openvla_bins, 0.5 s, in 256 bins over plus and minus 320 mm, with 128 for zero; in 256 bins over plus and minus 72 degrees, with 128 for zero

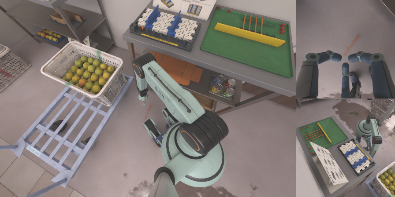R -49 20 1062, 0 39 92, 93 33 -13, 18, tips 0 -19 131, 14 8 131, -13 8 131. Base. Head -34 68. Camera 1237, 0 -38 -92

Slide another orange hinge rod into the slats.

134 143 149 128 129 129 42 128 128 129 129 129 129 127 129 128 128 128 128 128 128
